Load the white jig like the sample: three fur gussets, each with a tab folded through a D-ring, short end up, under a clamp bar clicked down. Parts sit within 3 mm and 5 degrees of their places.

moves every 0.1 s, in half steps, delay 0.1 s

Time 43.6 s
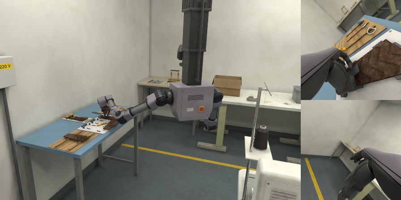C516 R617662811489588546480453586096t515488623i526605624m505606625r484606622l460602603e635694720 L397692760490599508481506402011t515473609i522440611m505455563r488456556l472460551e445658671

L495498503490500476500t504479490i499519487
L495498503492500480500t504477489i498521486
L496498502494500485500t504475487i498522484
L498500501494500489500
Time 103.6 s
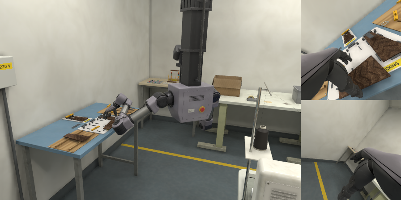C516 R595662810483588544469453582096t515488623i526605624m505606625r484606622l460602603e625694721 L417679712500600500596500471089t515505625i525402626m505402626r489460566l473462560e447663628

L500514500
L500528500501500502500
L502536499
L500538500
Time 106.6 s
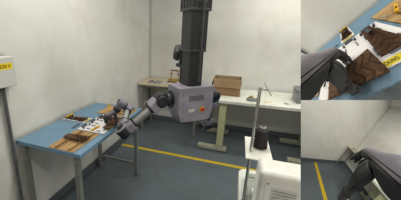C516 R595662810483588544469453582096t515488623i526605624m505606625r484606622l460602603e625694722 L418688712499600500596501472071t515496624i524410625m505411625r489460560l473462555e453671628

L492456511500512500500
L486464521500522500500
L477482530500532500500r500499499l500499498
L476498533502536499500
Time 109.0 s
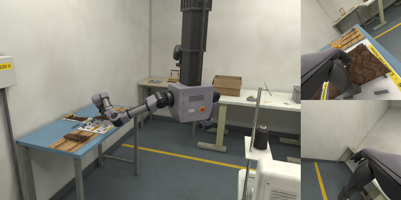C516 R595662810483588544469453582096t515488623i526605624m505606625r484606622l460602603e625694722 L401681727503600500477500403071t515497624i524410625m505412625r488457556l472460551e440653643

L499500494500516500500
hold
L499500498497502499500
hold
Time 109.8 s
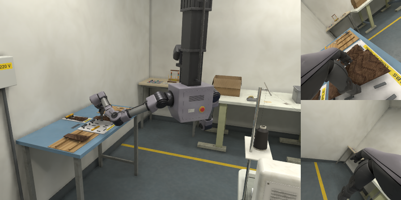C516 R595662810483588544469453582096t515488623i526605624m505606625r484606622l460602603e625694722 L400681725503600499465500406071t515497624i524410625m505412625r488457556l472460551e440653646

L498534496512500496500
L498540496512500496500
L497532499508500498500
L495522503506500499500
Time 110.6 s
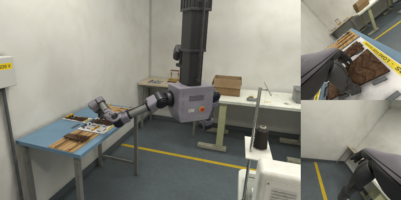C516 R595662810483588544469453582096t515488623i526605624m505606625r484606622l460602603e625694722 L399690726506600508465509407071t516497625i524410625m505412625r488457556l472460551e441655644

L498506501502500504500t498487500m500507500
hold
hold
hold
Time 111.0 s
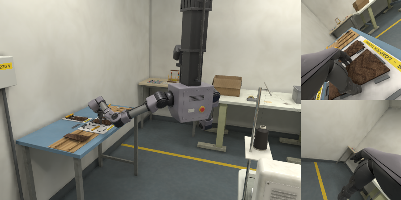C516 R595662810483588544469453582096t515488623i526605624m505606625r484606622l460602603e625694721 L398690726503600508465508407071t516497624i524410625m505412625r488457556l472460551e441655644

L500502496
L499500494
L497500495499500503500
L499502498496500502500
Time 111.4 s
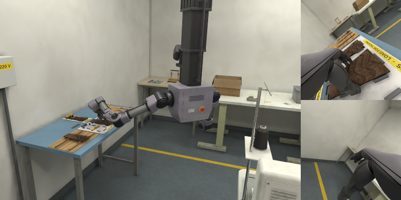C516 R595662810483588544469453582096t515488623i526605624m505606625r484606622l460602603e625694722 L397690726503600508465508407071t514496624i524410625m505411626r488457556l472460551e441655643

L500502500495502503500
L500502500495502503500
L500502500493500504500
L500500500493500504500
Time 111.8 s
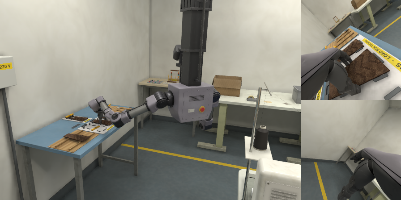C516 R595662810483588544469453582096t515488623i526605624m505606625r484606622l460602603e625694722 L397691726501600504464504407071t514496624i524409625m505411626r488457556l472460551e441656645

hold
hold
L499500498t501491500i500505500m500506499
Lt500497500i500502500m500502500
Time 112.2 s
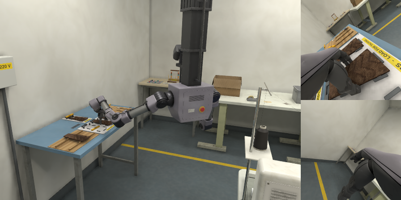C516 R595662810483588544469453582096t515488623i526605624m505606625r484606622l460602603e625694722 L397691726500600501464501407071t514496624i524409625m505411626r488457556l472460551e442656646

Lt500501500i500499500m500499500
hold
Lt500501500i500499500
Lt500501500m500499500
Lt500503500i500497500m500497500
Lt500506500i501494500m500492500r500501503l500501502
Lt500506500i501494500r500501505l500501504
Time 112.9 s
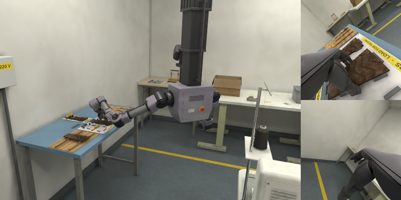C516 R595662810483588544469453582096t515488623i526605624m505606625r484606622l460602603e625694722 L397691725499600501464501407077t515499624i525406625m505408626r488457556l472460551e442656646

Li500497500r500501505l500501505
Lm500499500r500501506l500501505
Li500501500r500501505l500501504
Lr500501504l500501503
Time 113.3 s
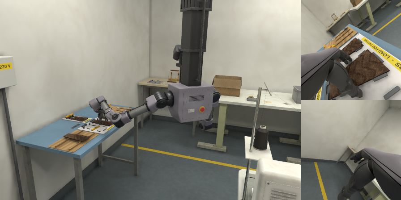C516 R595662810483588544469453582096t515488623i526605624m505606625r484606622l460602603e625694722 L397691725499600501464501407089t514505624i525401625m505401626r488459562l473461556e442656646

L500492500l500501502
L500484500
L498470501
L490464503
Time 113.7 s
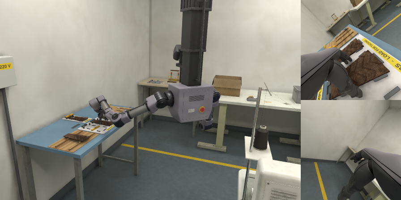C516 R595662810483588544469453582096t515488623i526605624m505606625r484606622l460602603e625694722 L397689725499600501464501407088t514505624i525402625m505401626r489460565l473462559e441656646

L467468506
L445478511
L444484514497500499500
L453490513
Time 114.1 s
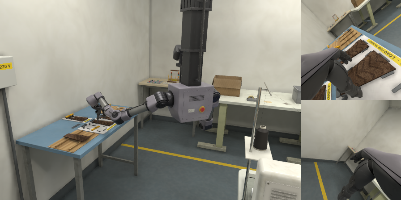C516 R595662810483588544469453582096t515488623i526605624m505606625r484606622l460602603e625694721 L390683727500600501464501407088t514505624i525402625m505401626r489460566l473462559e440652655

L464494510
L476496506
hold
hold
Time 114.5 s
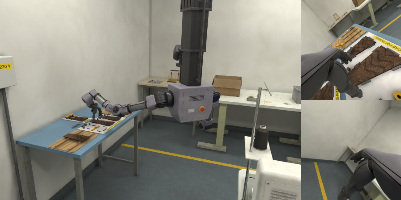C516 R595662810483588544469453582096t515488623i526605624m505606625r484606622l460602603e625694721 L382681729500600500464500407088t514505624i525402625m505401626r489460566l473462559e440645669

hold
hold
hold
Lt500501500i500499500m500506499
Lt500503500i500497500m500528492
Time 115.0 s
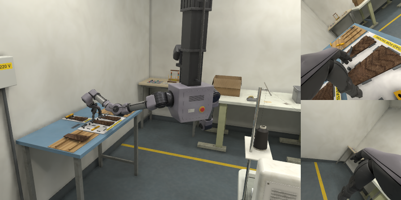C516 R595662810483588544469453582096t515488623i526605624m505606625r484606622l460602603e625694722 L382681729500600500464500407088t514505624i525402625m505401626r489460566l473462559e440645670

Lt501506499i501495500m500549471
Lt501506499i501495500m500545455
Lm500525460
Lm500507481
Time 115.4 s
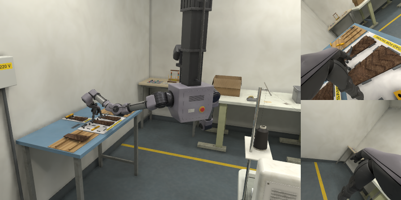C516 R595662810483588544469453582096t515488623i526605624m505606625r484606622l460602603e625694722 L382681729500600500464500407072t515511623i526396625m505454589r489460566l473462559e440645670

Lm500502493
Lm500500496
Lt500499500i500501500
L500500500501494502500t500496501i500505500m500500498
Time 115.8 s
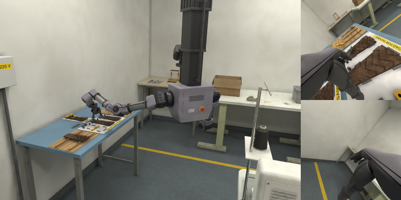C516 R595662810483588544469453582096t515488623i526605624m505606625r484606622l460602603e625694722 L382681729500600500464500407070t515512623i526397625m505456575r489460566l473462559e440645670

L500500500502486504500t500492501i499507500
L504502498503478505500t500490501i500507499
L506502499505474506500t500489500
L507502501506468508500t500490496i500506497
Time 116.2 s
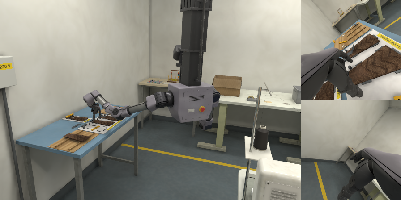C516 R595662810483588544469453582096t515488623i526605624m505606625r484606622l460602603e625694722 L382681729496600501476500403055t515502624i525408626m505457574r489460566l473462559e440649663

L507500501505466509500t500489491i500507493
L508500503505466509500t500489487i500509489
L508502503505466509500t500490488i500509487
L508502503503464510500t500490492i500509490
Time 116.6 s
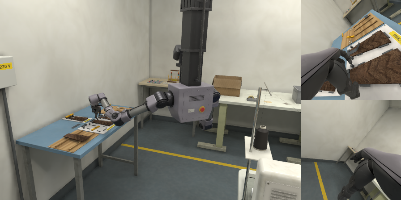C516 R595662810483588544469453582096t515488623i526605624m505606625r484606622l460602603e625694722 L384681729489599503501503400035t516488614i524418617m505457574r489460566l473462559e441655649

L508502503501464511500t500495496i499509495
L506500503501466511500i500504499
L506502503500466509500t500497500i500504500
L506502503500464509500t500496500
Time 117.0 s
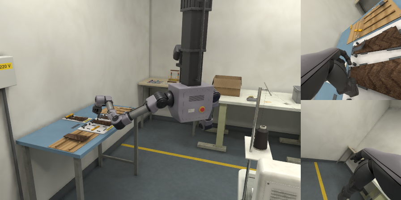C516 R595662810483588544469453582096t515488623i526605624m505606625r484606622l460602603e625694722 L385681729482598500524504403024t516481608i523427610m505457574r489460566l473462559e443658642

L508502503498466510500t500499500i500501500
L508500503497466511500i500501500
L506500503497464511500t500498499i500504498m500500499r500500499l500500499
L506502503497464511500t500499500i500501500m500500501r500500501l500500501
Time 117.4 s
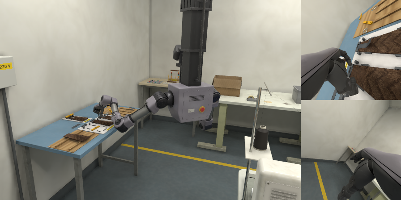C516 R595662810483588544469453582096t515488623i526605624m505606625r484606622l460602603e625694721 L386681730475596493552507415021t516479608i523429610m505457574r489460566l473462559e448666646

L506502503497466511500i500499500
L506502503494466510500m500500501r500500501l500500501
L505502504493466508500
L505502506493464508500
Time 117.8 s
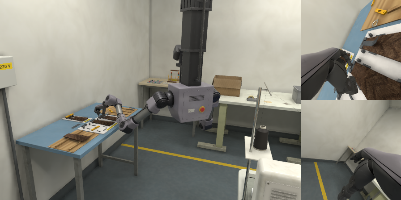C516 R595662810483588544469453582096t515488623i526605624m505606625r484606622l460602603e625694721 L388682730471594483572509431020t516478608i523429609m505457575r489460566l473463560e455674658

L505502504491464509500
L506502503490466507500
L506502503490466507500
L505502504490466507500
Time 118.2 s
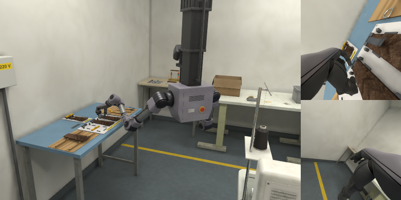C516 R595662810483588544469453582096t515488623i526605624m505606625r484606622l460602603e625694721 L389682730472591470587511452020t516478608i523429609m505457575r489460566l473463560e463677672

L503502505489464506500
L503502505489464506500
L505500504489466506500
L504502503491466505500
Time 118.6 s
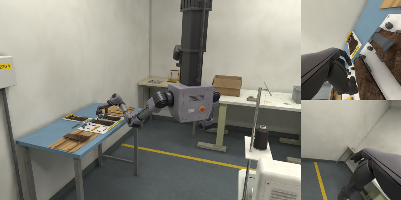C516 R595662810483588544469453582096t515488623i526605624m505606625r484606622l460602603e625694721 L390682731478588457596512476020t516478608i523429609m505457575r489460566l473463560e468675685

L504502503490464503500
L503502505489466501500
L503500505489470501500
L504500503492474502500
